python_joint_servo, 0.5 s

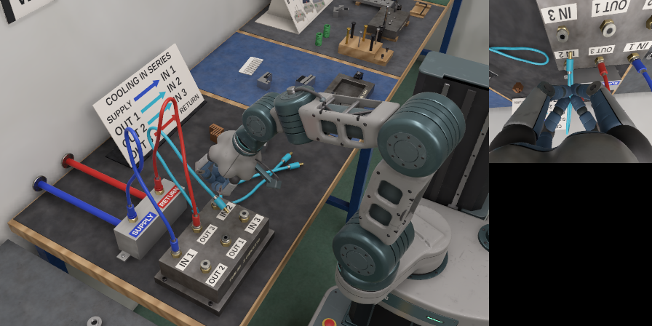R joints 20 79 -13 131 -3 34 -45, 168 -423 1027, -4 -47 -88, 62 -70 35, 2, tips 0 -8 156, 12 0 159, 0 13 153, -15 0 154. Torso joints 583. Base. Camera 836 32 1833, -63 -36 -69, -50 87 0
arm.servo_j([0.356, 1.384, -0.235, 2.289, -0.050, 0.594, -0.791])
arm.gripper.move(0.002)
arm.move_thumb(0.000, -0.008, 0.156)
arm.move_index(0.012, 0.000, 0.159)
arm.move_middle(0.000, 0.013, 0.153)
arm.move_ring(-0.015, 0.000, 0.154)
torso.move(0.583)
base.move(0.000, 0.000, 0.000)

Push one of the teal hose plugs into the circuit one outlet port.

arm.servo_j([0.660, 1.282, 0.034, 1.934, -0.483, 1.106, -0.774])
arm.gripper.move(0.049)
arm.move_thumb(0.000, -0.035, 0.158)
arm.move_index(0.035, 0.000, 0.158)
arm.move_middle(0.000, 0.034, 0.158)
arm.move_ring(-0.034, 0.000, 0.158)
